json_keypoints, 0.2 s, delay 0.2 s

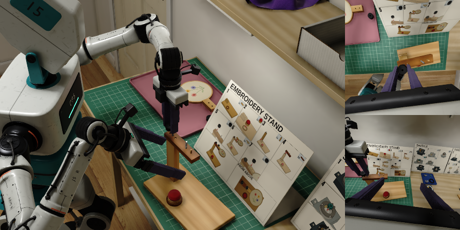R 482 -196 345, 66 38 -64, 50 -86 0, 128. L 450 37 246, 0 -1 -100, 66 -75 1, 31. Base. Camera 621 -1086 1275, -11 75 -65, 99 14 0
{"right": {"points": [402.8, -242.2, 422.1, 445.2, -132.1, 344.8, 519.7, -260.0, 345.4]}, "left": {"points": [449.6, 37.3, 366.5, 467.0, 17.5, 246.6, 433.0, 55.7, 246.3]}, "base": [0.0, 0.0, 0.000]}

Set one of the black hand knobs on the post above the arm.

{"right": {"points": [402.8, -242.4, 422.0, 445.2, -132.4, 344.8, 519.7, -260.2, 345.3]}, "left": {"points": [458.9, 33.5, 361.8, 472.0, 18.2, 241.7, 444.4, 49.3, 241.9]}}
